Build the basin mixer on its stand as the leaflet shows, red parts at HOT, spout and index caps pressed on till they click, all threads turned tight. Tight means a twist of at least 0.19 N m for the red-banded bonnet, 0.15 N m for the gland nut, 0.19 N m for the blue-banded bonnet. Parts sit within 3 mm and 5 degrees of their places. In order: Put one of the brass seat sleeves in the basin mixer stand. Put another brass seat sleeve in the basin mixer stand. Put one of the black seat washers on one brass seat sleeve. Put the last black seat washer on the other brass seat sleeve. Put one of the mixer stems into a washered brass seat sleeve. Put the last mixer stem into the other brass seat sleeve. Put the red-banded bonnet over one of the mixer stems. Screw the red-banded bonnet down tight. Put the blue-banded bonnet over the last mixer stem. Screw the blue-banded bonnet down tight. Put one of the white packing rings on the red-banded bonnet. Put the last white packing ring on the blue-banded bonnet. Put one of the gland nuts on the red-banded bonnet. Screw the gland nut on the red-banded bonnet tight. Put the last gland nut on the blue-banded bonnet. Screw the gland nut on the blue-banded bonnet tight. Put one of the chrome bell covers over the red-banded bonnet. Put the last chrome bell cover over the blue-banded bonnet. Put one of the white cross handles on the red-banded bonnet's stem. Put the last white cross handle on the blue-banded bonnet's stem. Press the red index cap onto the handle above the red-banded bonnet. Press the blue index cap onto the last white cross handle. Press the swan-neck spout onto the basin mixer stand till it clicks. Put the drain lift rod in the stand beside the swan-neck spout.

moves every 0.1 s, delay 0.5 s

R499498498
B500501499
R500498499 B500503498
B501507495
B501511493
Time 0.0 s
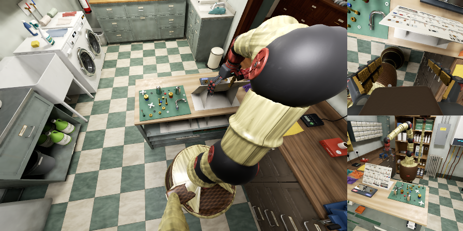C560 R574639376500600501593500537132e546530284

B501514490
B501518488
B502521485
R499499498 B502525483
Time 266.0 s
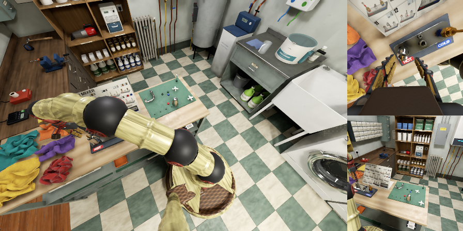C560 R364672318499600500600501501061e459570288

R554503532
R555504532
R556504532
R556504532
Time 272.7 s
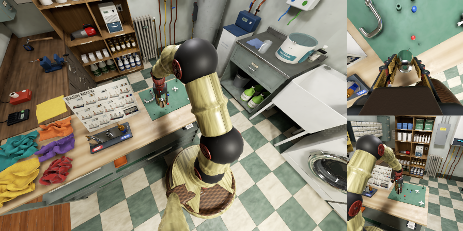C560 R476681385500600501600500501049e515547311

R448482466
R448484465
R449486465
R449488465
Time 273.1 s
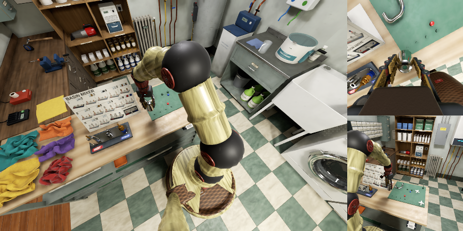C560 R454673370500600500600500501049e508544302

R451490466
R455492469
R467494478
R480497486
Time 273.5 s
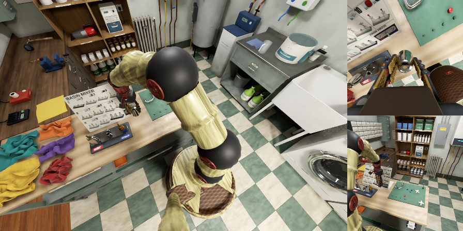C560 R431666355500600501600500501049e501544296

R493498494
R499497498
R501497499500500500500
R501498499
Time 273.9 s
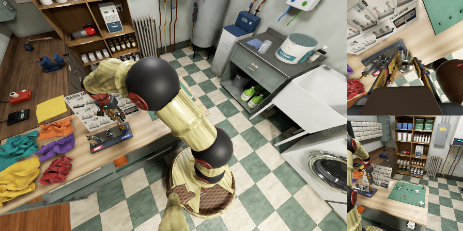C560 R410662341500600501600500501049e491546292

hold
R501500499
R502507499
R502516499
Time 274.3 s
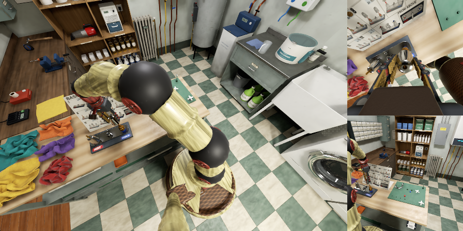C560 R405662338499600500600501501049e489547292

R502523499
R501527499
R502528499
R502527499
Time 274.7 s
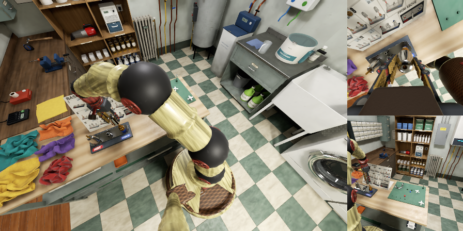C560 R404662337500600500600500501049e488548292

R502520499
R502513500
R502508500
R502506499
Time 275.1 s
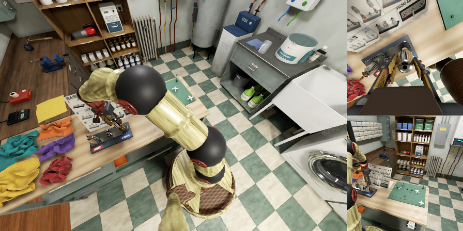C560 R404674337500600500600500501049e483552294

R501505499
R501505499
R502503499
hold
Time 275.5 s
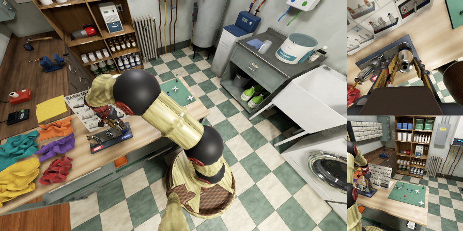C560 R405684337500600500600500501049e481555296

hold
hold
hold
hold
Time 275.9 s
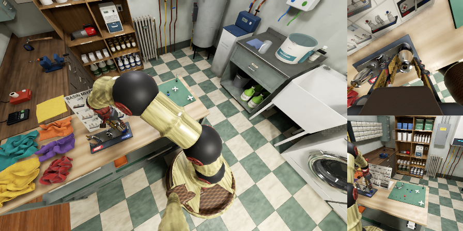C560 R405687337500600500600500501049e480556296

R501497500
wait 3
R502503499
R502508499
R502512499
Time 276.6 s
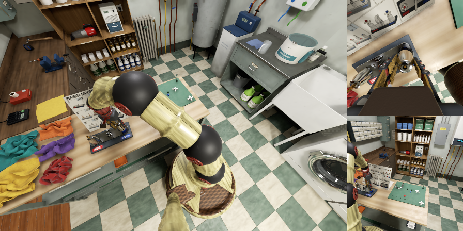C560 R405687337500600500600500501049e480556296

R501511499
R501509499
R502506500
R502504500
R502503499
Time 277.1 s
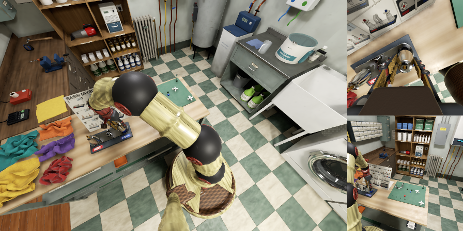C560 R405689337500600500600500501049e479557297

hold
hold
hold
R501498499500500500512
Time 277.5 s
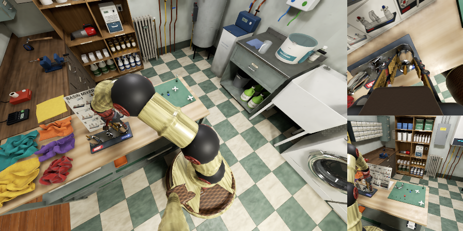C560 R405694337500600500600500501049e477560297

hold
hold
hold
hold
hold
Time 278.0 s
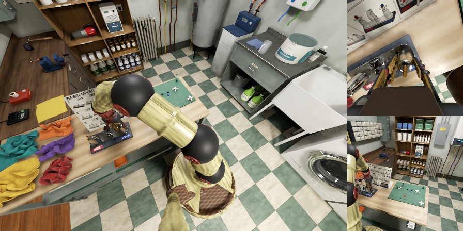C560 R405696337500600500600500501049e477560298

hold
hold
R502486500
R502472500
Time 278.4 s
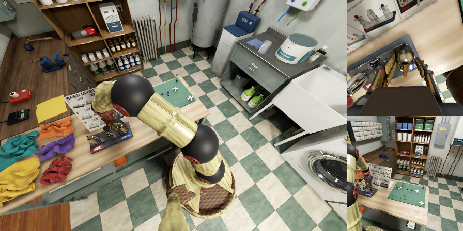C560 R405696337500600500600500501061e477560298

R502455501500501501500
R505448503500502500500
R512451512500504500500
R521462521500506499500
R531473533499507499500
R538482541499508500497
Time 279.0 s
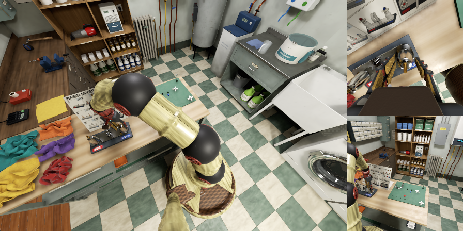C560 R405690337500600500600500501061e479558297

R543492546500509500500
R544497547501508499500
R545503546501508499500
R544506546501508499500
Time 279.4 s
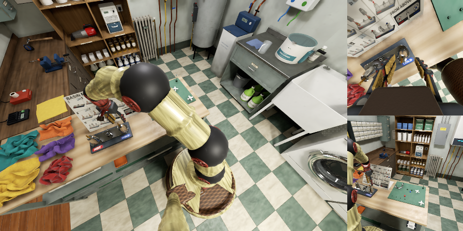C560 R410671343499600501600501495061e488549295

R544509545501508499500
R544511546501509499500
R545512546501509499500
R544512546501508500500
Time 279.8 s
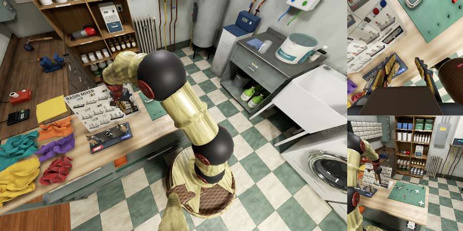C560 R427667362499600499599501483059e497547301

R544513545501508500500
R544513545501508499500
R544513545501508499500
R543513546501509499500
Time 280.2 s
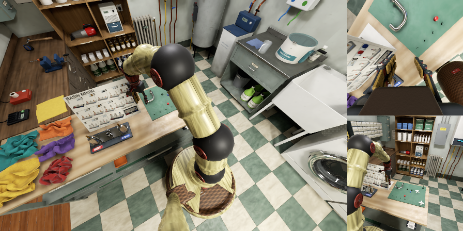C560 R445671382499600499595500470058e502549310

R544513546501509500500
R544513546501508500500
R544511546501508499500
R543510546501508499500
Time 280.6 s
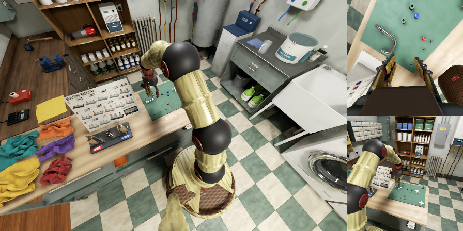C560 R464676401499600499591500459058e508554322

R541508544501508500500
R538506539501507500500
R528503529502505499500
R517501517502503499500
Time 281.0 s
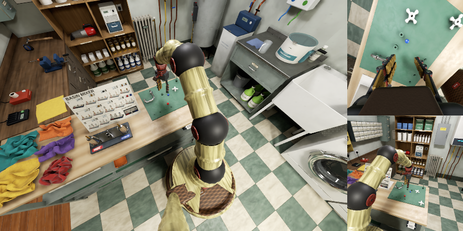C560 R483682421499600499585500447058e514562335

R508499507
hold
hold
hold
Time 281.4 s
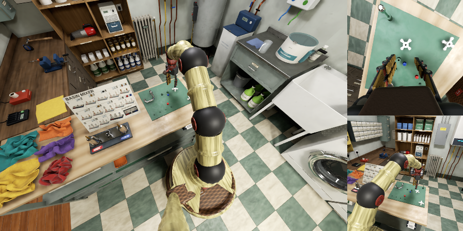C560 R500686440499600499578500438058e521573347

hold
hold
R499498499
R498498498
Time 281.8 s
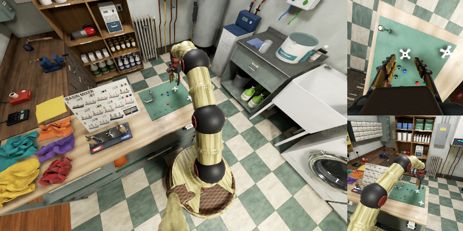C560 R505687445500600500576500435058e523575349

hold
hold
hold
R501506499
R501516499
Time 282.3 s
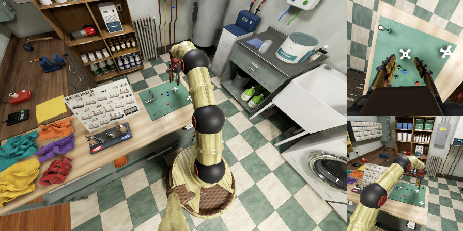C560 R505687445500600500576500435058e523575349

R501527499
R500533499500501500500
R500532498
R500525498
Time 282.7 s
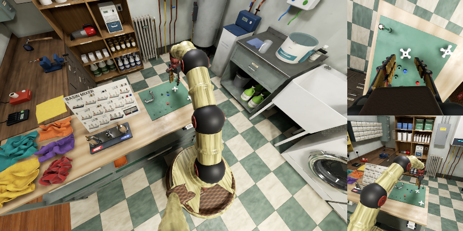C560 R504687445500600500576500435058e523575349

R500515499
R501509498
R500503499
hold
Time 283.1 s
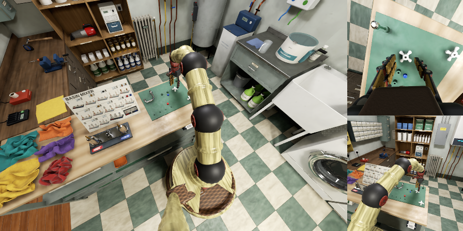C560 R505698445500600500576500435058e522581353

hold
R501498498500500500473
hold
R500498499
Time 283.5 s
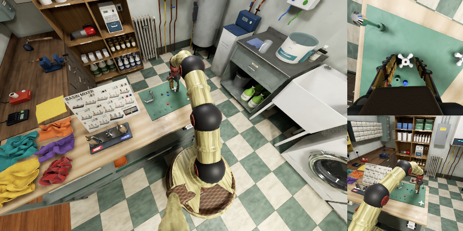C560 R505707445500600500576500435058e522585355

hold
hold
hold
hold
